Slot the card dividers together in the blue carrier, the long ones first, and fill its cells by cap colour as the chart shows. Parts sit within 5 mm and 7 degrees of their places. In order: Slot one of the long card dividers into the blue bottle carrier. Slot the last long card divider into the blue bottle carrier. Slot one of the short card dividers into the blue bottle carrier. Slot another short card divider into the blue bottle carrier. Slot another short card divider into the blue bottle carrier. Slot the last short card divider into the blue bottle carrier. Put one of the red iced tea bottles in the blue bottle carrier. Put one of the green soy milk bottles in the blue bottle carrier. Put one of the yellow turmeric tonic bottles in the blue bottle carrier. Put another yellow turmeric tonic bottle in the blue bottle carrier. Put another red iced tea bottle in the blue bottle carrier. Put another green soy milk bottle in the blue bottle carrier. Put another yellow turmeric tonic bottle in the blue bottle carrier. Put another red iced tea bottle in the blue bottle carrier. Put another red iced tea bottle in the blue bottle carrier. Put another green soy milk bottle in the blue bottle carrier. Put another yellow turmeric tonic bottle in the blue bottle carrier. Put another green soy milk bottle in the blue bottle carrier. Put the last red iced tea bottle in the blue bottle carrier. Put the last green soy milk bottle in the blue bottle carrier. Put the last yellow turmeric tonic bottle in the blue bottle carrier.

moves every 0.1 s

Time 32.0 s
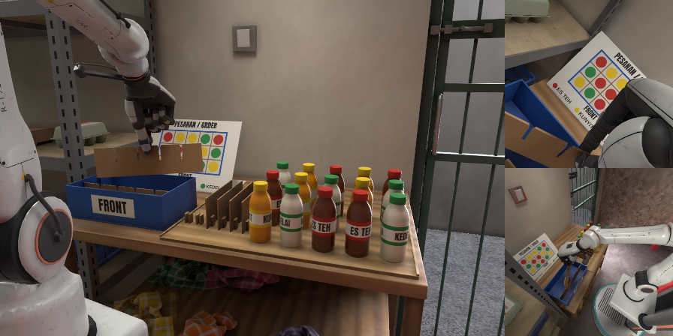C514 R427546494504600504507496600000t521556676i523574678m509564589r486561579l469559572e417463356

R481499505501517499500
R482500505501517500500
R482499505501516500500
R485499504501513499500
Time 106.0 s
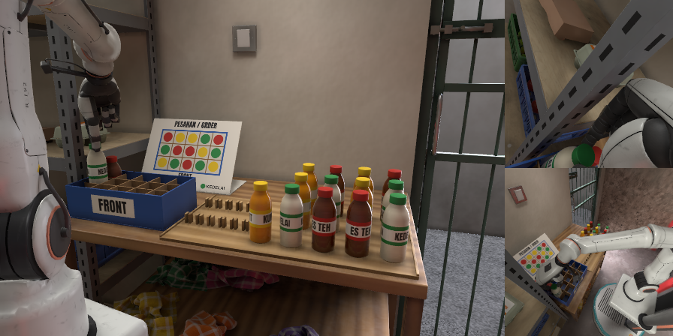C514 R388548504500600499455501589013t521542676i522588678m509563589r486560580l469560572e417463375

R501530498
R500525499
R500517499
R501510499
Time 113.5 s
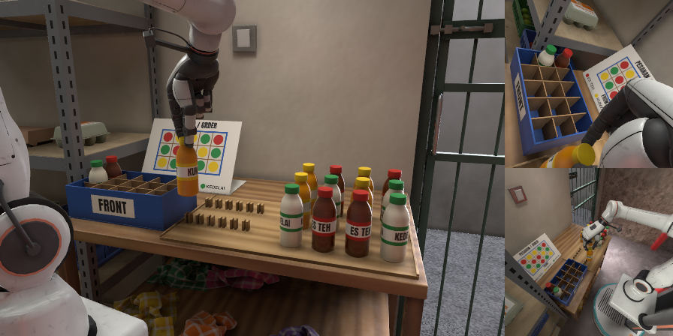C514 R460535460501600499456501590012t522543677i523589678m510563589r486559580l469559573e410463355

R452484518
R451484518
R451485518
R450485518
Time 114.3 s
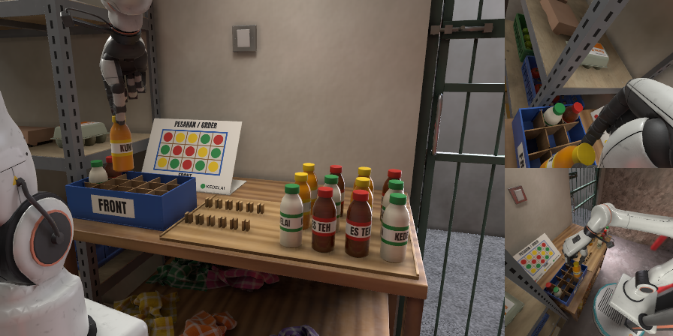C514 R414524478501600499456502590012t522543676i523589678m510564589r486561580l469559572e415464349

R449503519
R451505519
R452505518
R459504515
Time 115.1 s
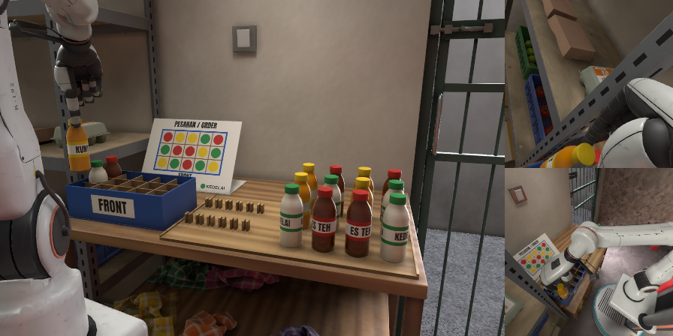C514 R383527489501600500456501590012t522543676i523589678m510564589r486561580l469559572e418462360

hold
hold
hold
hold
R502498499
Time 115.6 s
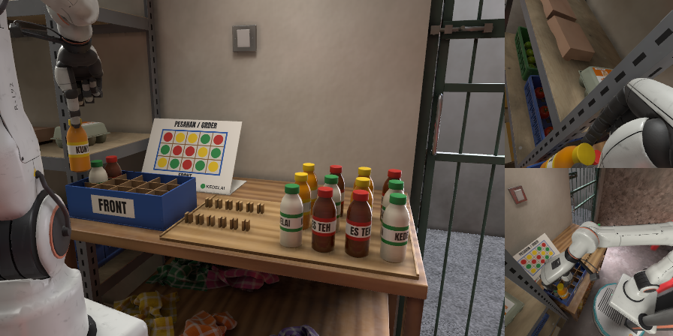C514 R383528490500600500456500590012t522543676i523589678m510564589r486561580l469559572e418462359

R503498499
hold
R501499499
hold
R501500499
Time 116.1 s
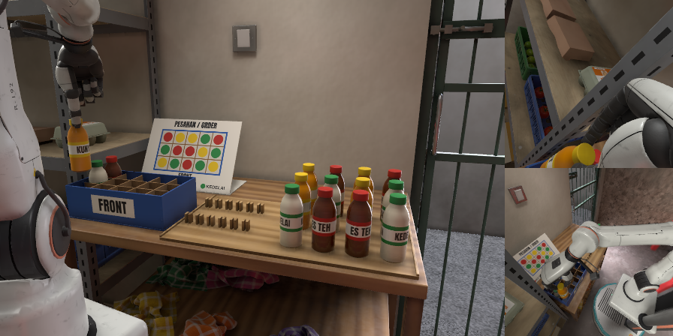C514 R384527489500600500456500590012t522543676i523589678m510564589r486561580l469559572e418462359

R501506499
R500513500501500500500
R500519500
R501524499
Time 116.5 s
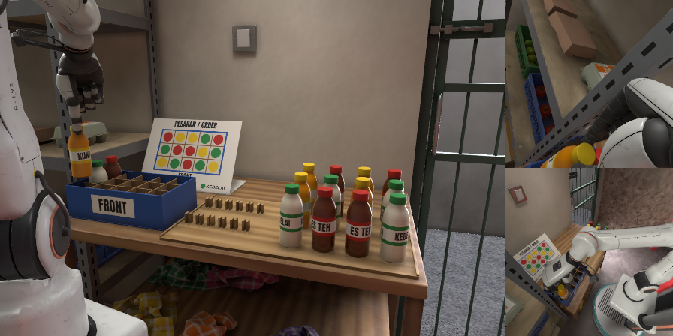C514 R384533490500600501455500590012t522543676i523589678m510564589r486561580l469559572e418462359

R501527499
R501528499
R501530499
R501531499
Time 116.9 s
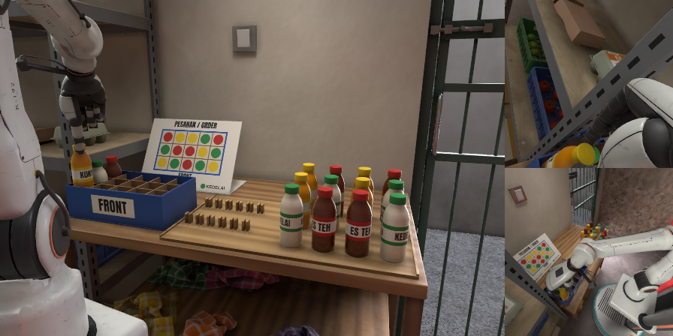C514 R384544490500600501455500589012t522543676i523589678m510564589r486561580l469559572e418462361

R500530499
R500526499
R501518498
R501511498
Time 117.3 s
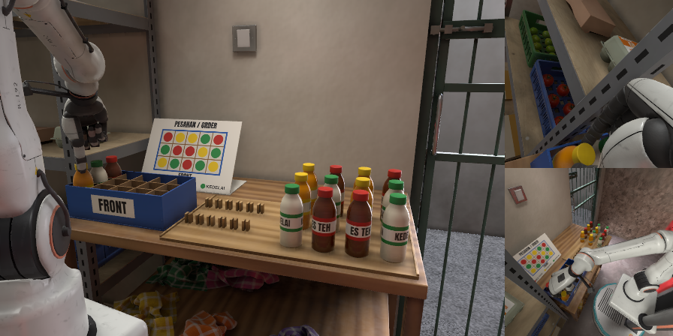C514 R384557490500600500455500589012t522543676i523589678m510564589r486561580l469559572e418462364

R501503499
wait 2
Rt501511497i501489497
Rt500500501i500499500
Rt500499500i500501500
R501498499t500499500i500502500
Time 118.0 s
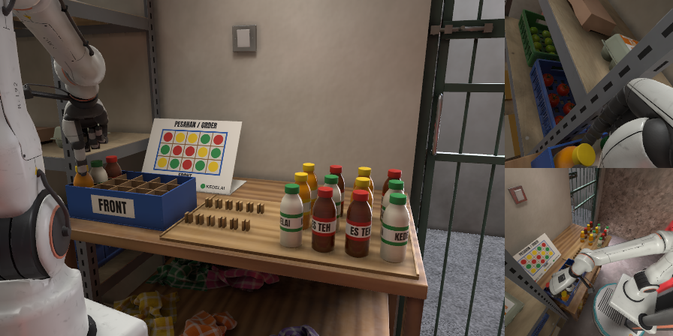C514 R384559490500600501455499590015t522541677i522590678m510564589r486561580l469559572e418462364

R501491499t500499499i500502500
R505483499t500498500i500502500
R522482495t500492500i500508500m500499506r500500504l500500503
R540487492t500491500i499510500m499499508r500499506l500498505
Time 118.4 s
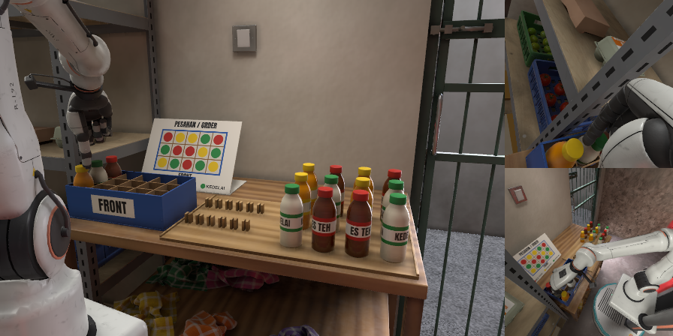C514 R390553488500600501455499590022t521536677i522597678m510563592r486561582l469559574e418462361

R551492490m499501510r500495507l501497508
R554498490m499500509r500497507l501498507
R555500490m500500503r499501505l500501504
R556499490m500500503r500501505l500500502
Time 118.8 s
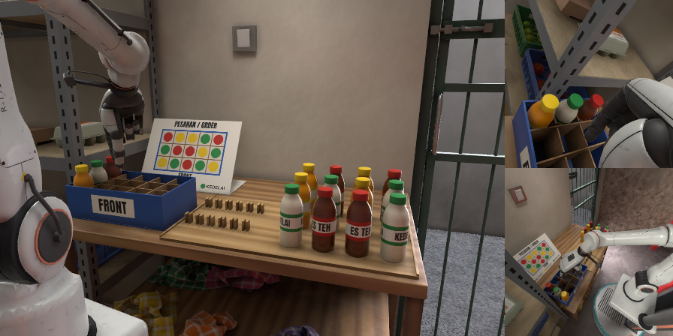C514 R413552484499600502455498589030t521531676i521603678m509563601r486558590l469557582e417463357

R555499489m500500503r500500503l501500502
R555499489
R556500490r500499502l501499502
R555500490m500499502
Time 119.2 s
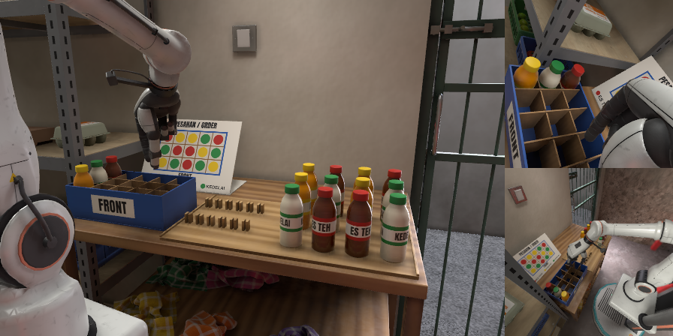C514 R437551480499600502455498589030t521531676i521603678m509562604r486557593l470556584e416462359

R555500490
R556499489
R556499490
R555500490
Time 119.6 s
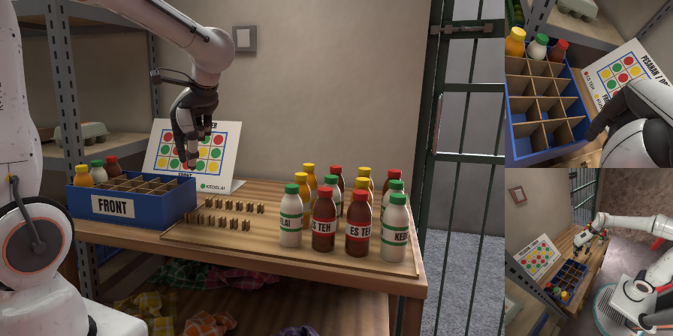C514 R460551475499600502455498589030t521531676i521603678m509561605r486557594l470555585e419462365

R555500490498500499500
R555499490
R555500490
R555500489
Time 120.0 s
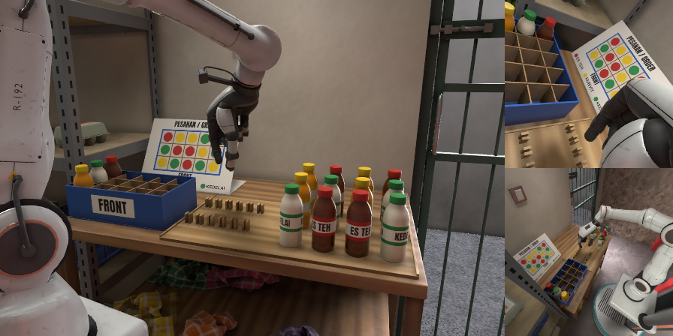C514 R484551470499600500455499589030t521531676i521603678m509561605r486557594l470555585e428463374

R554500489
R554499490
R555499490
R553499490
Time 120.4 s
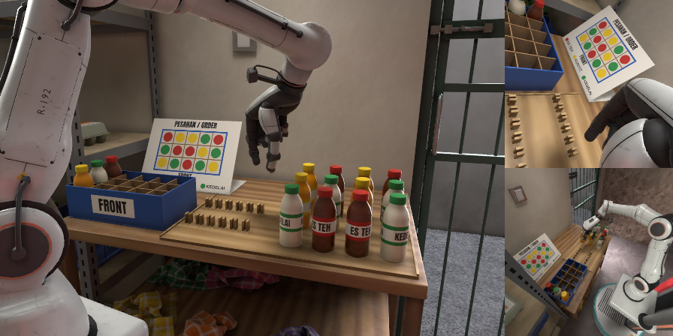C514 R508551466499600500455500589030t521531676i521603678m509561605r486557594l470555585e442467381

R552499490
R549499490
R537500493
R523500496
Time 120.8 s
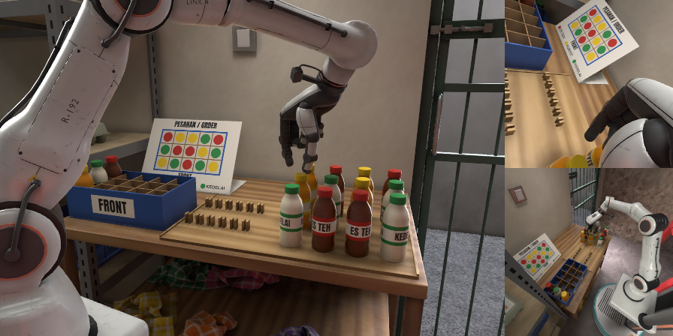C514 R527551462499600500455500589030t521531676i521603678m509561605r486557594l470555585e456474385

R510499498
hold
hold
hold
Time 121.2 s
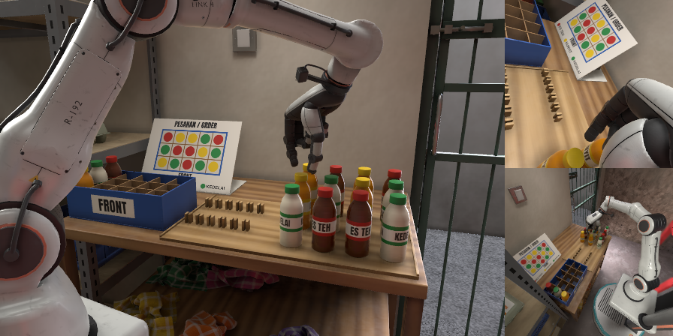C514 R528551462500600500455500590030t521531676i521603678m509561605r486557594l470555585e458475386

hold
hold
R497499499
hold
hold
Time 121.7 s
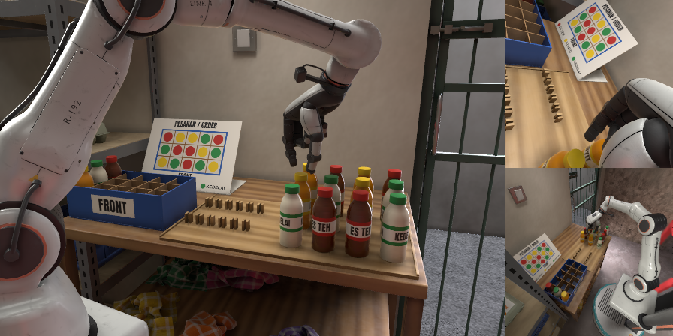C514 R528551462500600500455500590030t521531676i521603678m509561605r486557594l470555585e457474385

hold
R499506499t500504500i500494499
R499513499
R499516499t500504500i500494500
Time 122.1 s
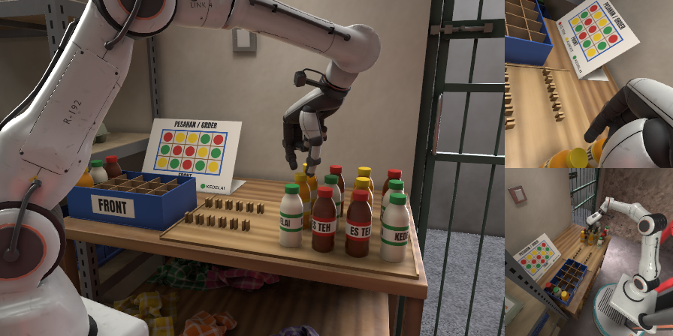C514 R528554462500600500455500590025t522534676i522599678m509561605r486557594l470555585e457475386

R499514499t500503500i500496500
R499509500t500503500i500496500
R499502500t500503500i500495500
Rt500504500
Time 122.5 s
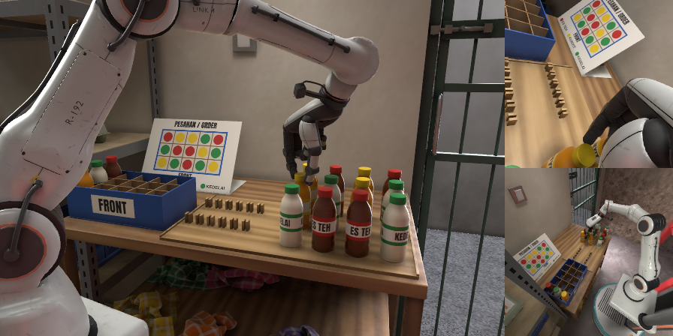C514 R528558462500600500455500590019t522537676i522594678m509561605r486557594l470555585e458475386

Ri500495500
Rt500504500i500495500
Rt500504500i500495500
Rt499500500i499499500
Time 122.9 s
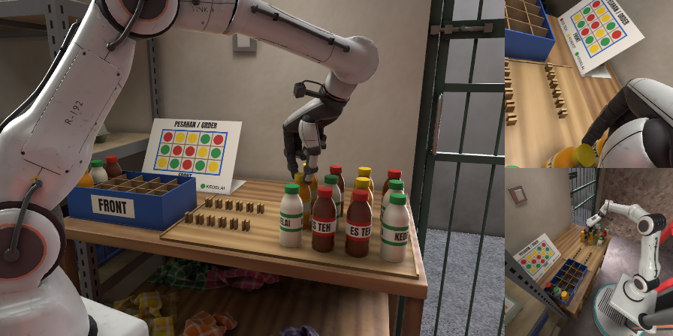C514 R528558462500600500455500590014t522541677i522590679m509561605r486557594l470555585e458475386

Rt500507498i501491497m500500499r500500498l500500499
R499500499t501516496i502483495m500500496r500500496l501500496
R498496499t502522493i503478492m500500495r500500496
R496489500i503479493m500500495r500500496l501501496
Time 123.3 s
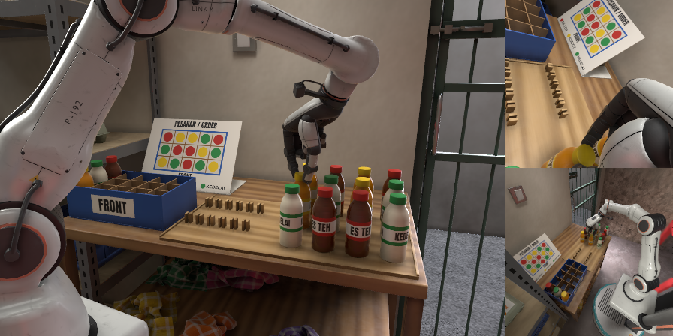C514 R527558462500600500455500590012t521542676i522588678m509562602r486557590l470555581e457475386

R485482505t502522494i503479493m500500495r500500496l501501496
R469478512m500500496r500500496
R457477517m500500496r500501496l500501497
R453480518m500500496r500501496l500501497
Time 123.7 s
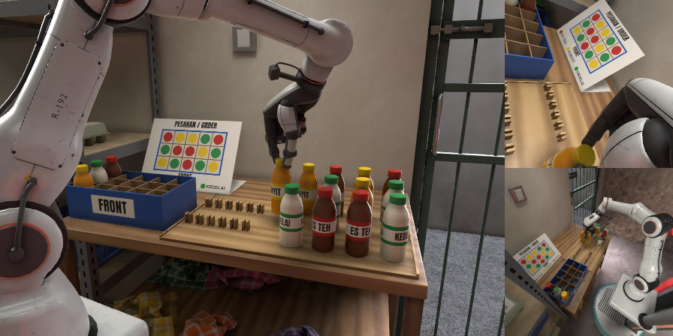C514 R516550467500600500456500590011t521542676i522588678m509562596r486557586l470557577e449471384

R452482518
R451483518m500500496r499501496l500501497
R450483519
R451484519m500501497r499502498l500501498
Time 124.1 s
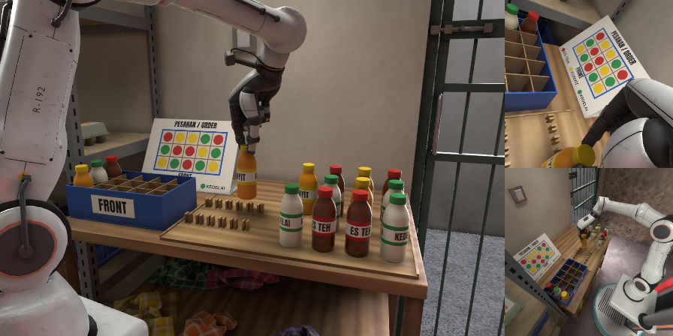C514 R495543476501600499456501590011t521542676i522588678m509562592r486558581l469558573e437466381

R452484518
R452484518m500502498r500502499l500501499
R451484518
R452485518r500502499
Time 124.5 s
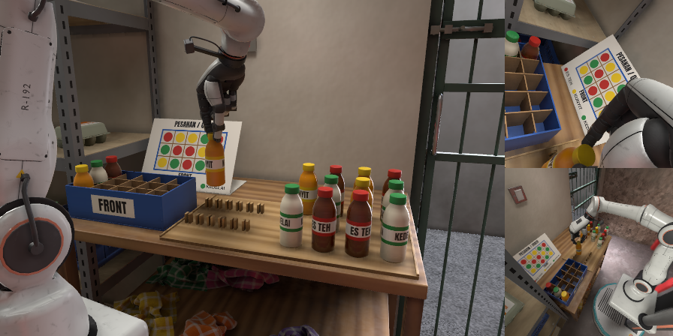C514 R471536486501600499456501590012t521542676i522588678m509564589r486560580l469559572e428464377

R452484518
R452484518
R451485519
R452486519
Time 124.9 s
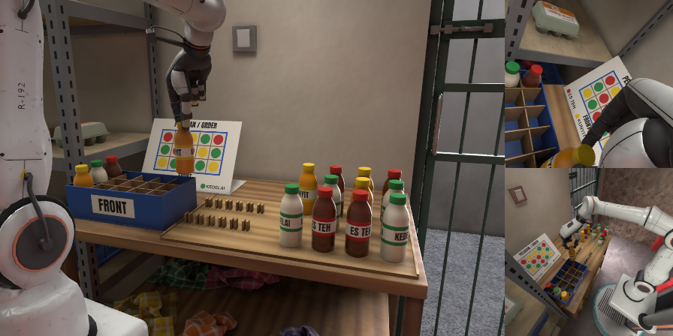C514 R450530494501600499456501590012t521542676i522588678m509564589r486561580l469559572e423463375

R451488519
R451491519
R451495519
R451497519
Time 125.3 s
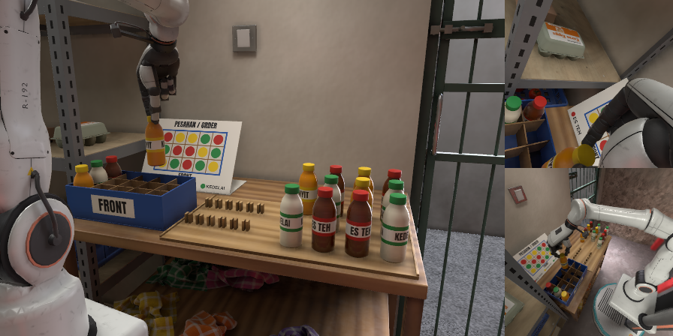C514 R428527503501600499456501590012t521542676i522588678m509564589r486561580l469559572e421463376

R451498519
R452498519
R460500516
R473501510
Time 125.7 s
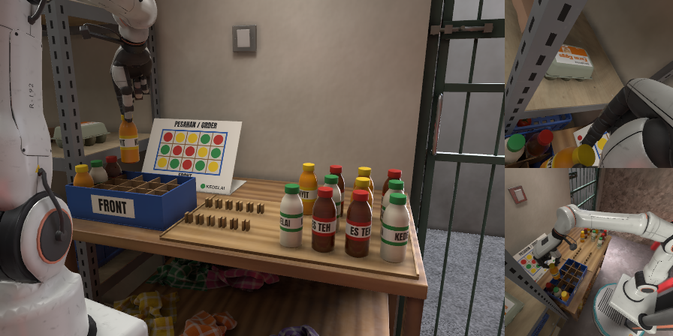C514 R409527511501600499455501590012t521542676i522588678m509564589r486561580l469559572e419464380

R486501505
hold
hold
R502498499
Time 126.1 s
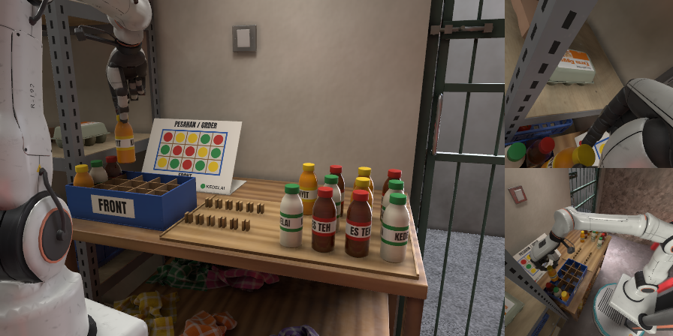C514 R406528512501600500456500590012t521542676i522588678m509564589r486561580l469559572e419464381

hold
hold
hold
R503498498
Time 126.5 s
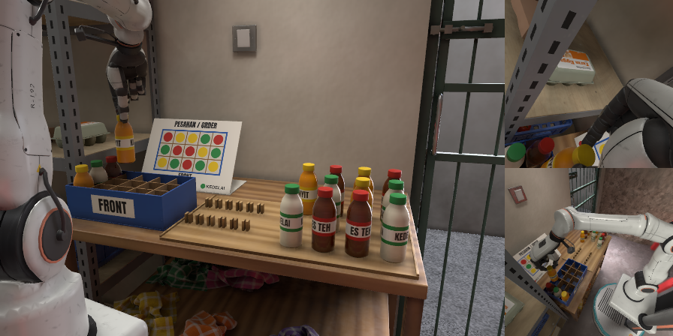C514 R406528512500600500455500590012t521542676i522588678m509564589r486561580l469559572e419464381

hold
hold
hold
R500505499
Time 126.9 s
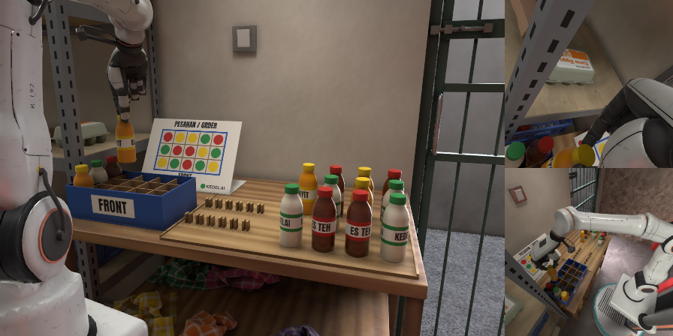C514 R407527512500600500455500590012t521542676i522588678m509564589r486561580l469559572e419464381

R500513499
R499521499500500499500
R499524499
R500526498
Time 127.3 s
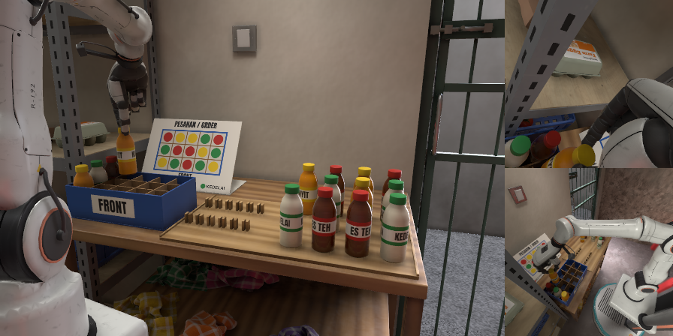C514 R406536512501600500455501590012t521542676i522588678m509564589r486561580l469559572e419464382

R501527498
R501529499
R501531499
R501530499
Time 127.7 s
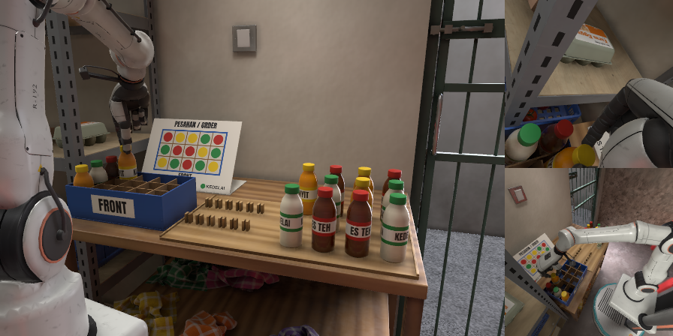C514 R407551512501600500455501589012t521542676i522588678m509564589r486561580l469559572e419465384

R501525498
R501517498
R501509499
R501504499
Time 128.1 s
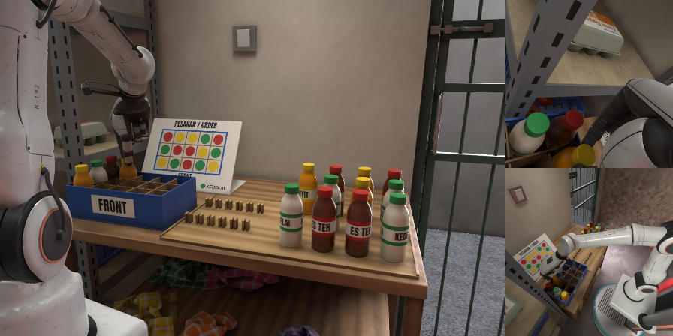C514 R407559512501600500455501589012t521542676i522588678m509564589r486561580l469559572e419465386

hold
R500499498
hold
Rt502517495i503484495
Rt501506499i501495499
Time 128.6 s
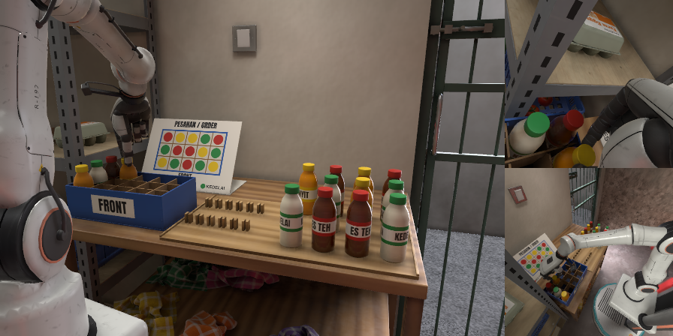C514 R407559512501600500455501590012t521542676i522588678m509564589r486561580l469559572e419465385

R500498499t500499500i500501500
Rt500499500
R500497499t500498500i499501500
R501490499t500498500i500502500
R504483497t500495500i500507500m500499502r500499502l500499502
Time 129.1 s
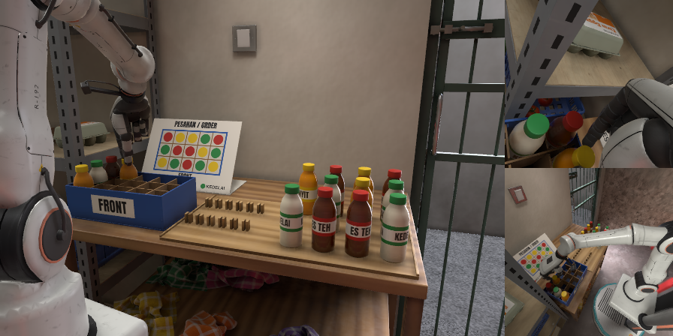C514 R406558512501600500455501590017t521539676i521590678m509564589r486561580l469559572e419465385

R518483488t500489500i500511500m500501505r500500505
R534488479t500492500m500499507r500498505l501497507
R542494474t500496500m499500508r500495506l501499504
R545497472i500502500m499499508r500497506l501498507
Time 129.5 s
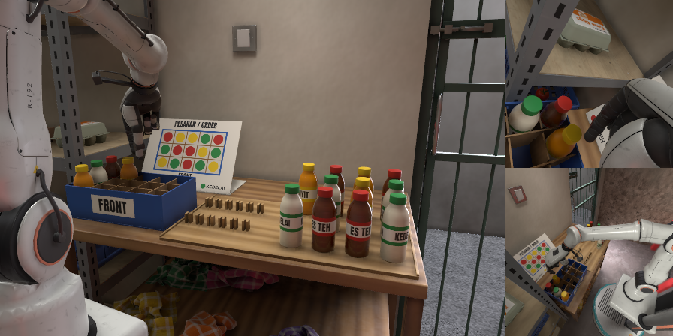C514 R416552507501600501455500590031t521530677i521601678m509564595r486559585l469557577e420463378

R546499471r500498505l501499506
R546499472
R546500472m500500503r500500503
R546499472l501500501
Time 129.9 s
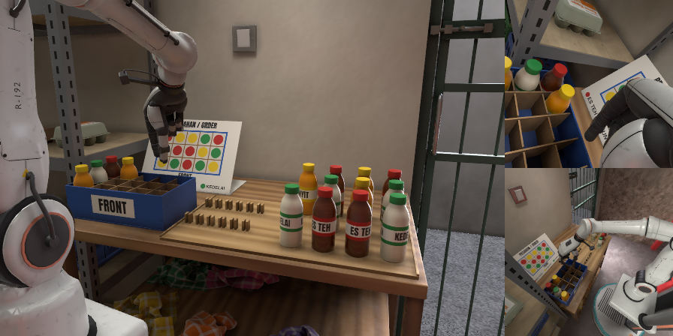C514 R438551493501600501455499590031t521530677i522603678m509563602r486556591l470556584e421463371

R546500471r500501502
R546499472m500499502r500501502
R546499472
R547500472
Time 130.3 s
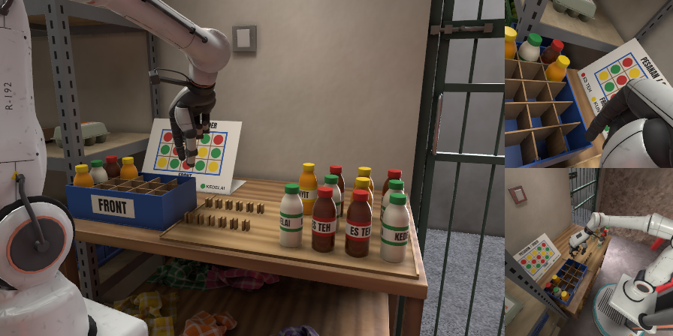C514 R458551481501600501455499590030t521530677i522603678m509562605r486557594l470556584e421462369

R546500472
R546500472498500500500
R546499472
R546500473
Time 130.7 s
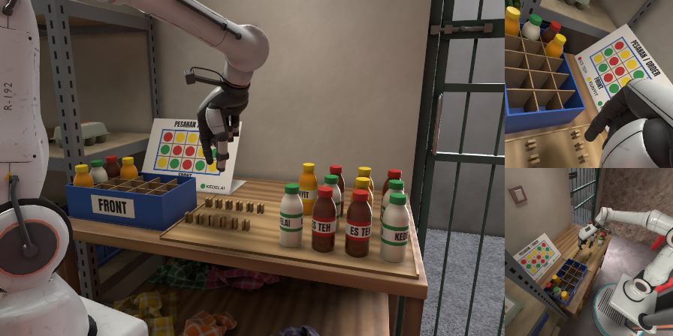C514 R478551469500600501456499590030t521530677i522603678m509562605r486557594l470556584e425463371

R546500473
R545500473
R547500472
R546500472
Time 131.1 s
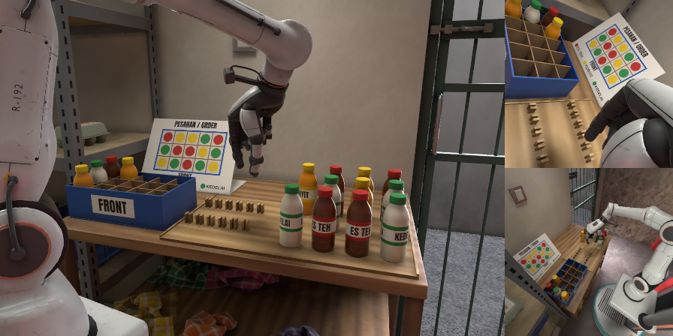C514 R495551458500600501455499590030t521530677i522603678m509562605r486557594l470556584e433464374

R547500471
R546500472
R545500473
R546500472
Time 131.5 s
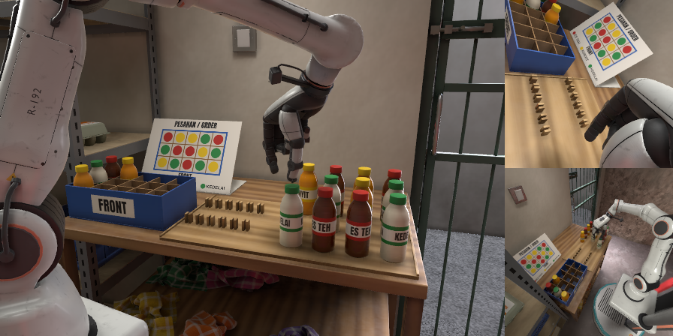C514 R518551444500600500455500590030t521530677i522603678m509562605r486557594l470556584e444467376

R544499473
R541499475
R531500481
R519500488
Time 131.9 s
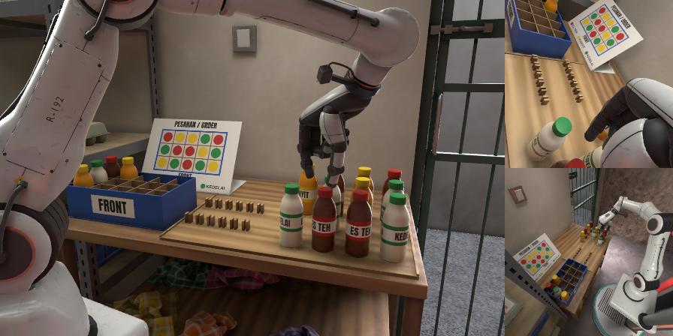C514 R534550435500600500456500590030t521530677i522603678m509562605r486557594l470556584e456472376

R508499495
hold
hold
hold
